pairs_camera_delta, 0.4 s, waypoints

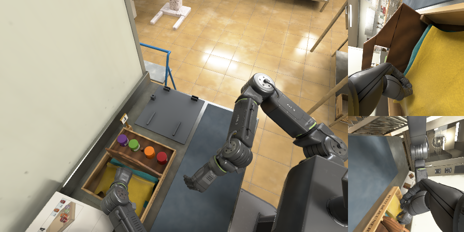R 62 229 638, -50 22 83, -47 74 -48, 0, tips 12 37 103, 18 44 105, 3 41 105, -10 42 103, -23 43 92. L -224 274 799, -42 34 84, -36 79 -50, 0, tips 13 -33 104, 17 -44 106, 3 -43 105, -10 -42 102, -24 -44 92. Base. Camera 857, -3 -52 -85

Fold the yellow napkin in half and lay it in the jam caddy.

R: grip=+1 thumb thumb_x=+1 thumb_y=+3 thumb_z=-1 index index_x=+0 index_y=-2 index_z=-1 middle middle_x=+0 middle_y=-1 middle_z=-1 ring ring_x=+0 ring_y=+0 ring_z=+0 little little_x=+0 little_y=+0 little_z=+0 | L: position x=+3 y=+9 z=+12 rotation rx=-0.2 ry=+0.2 rz=+0.0 grip=+1 thumb thumb_x=+1 thumb_y=-9 thumb_z=-3 index index_x=+0 index_y=+7 index_z=-2 middle middle_x=+0 middle_y=+3 middle_z=-1 ring ring_x=+0 ring_y=+2 ring_z=+0 little little_x=+0 little_y=+1 little_z=+0 | base forward=+0 left=+0 turn_left=+0.0
